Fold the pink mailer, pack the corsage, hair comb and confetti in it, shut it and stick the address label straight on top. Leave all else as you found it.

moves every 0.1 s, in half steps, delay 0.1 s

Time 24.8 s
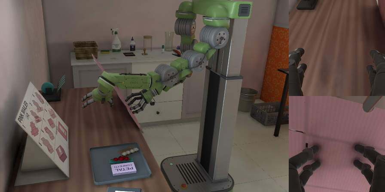C521 R486667637416550477537520409071t519457647i518544647m482544647r482456646e578631717 L445639584469569565593510535126t518574647i518426647m482426646r482574647e533599579

Rr500500501 L486464562500502497500e494506529
R486512501 L486462569500502497500e491506531
L485464568500504497500
R486510501502502493500i500503501 L484476559
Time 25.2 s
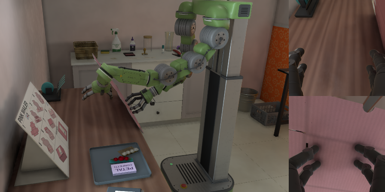C521 R486667637416550478536520409072t519457647i518544647m482545646r482456646e577632717 L443632598471569566594509533126t518574647i518426647m482426646r482574647e531600585

R484510499505502486500 L483486547
R484510499507502482500 L483494542502500499500
R484510499507500482500r500499502 L484496539
R483512500507500480500 L482504533
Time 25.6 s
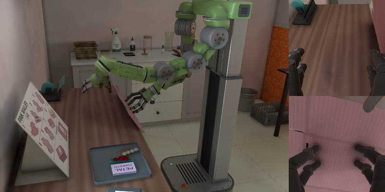C521 R486667637420556479537519409072t519457647i518544647m482545646r482456646e577631715 L441629607472569566594508532126t518574647i518426647m482426646r482574647e529599589

R483512500508500477500 L483510527
R483512497507500475500m500498501 L483514525
R483514497508500474500 L482516523
R482514499509500471500 L484520519
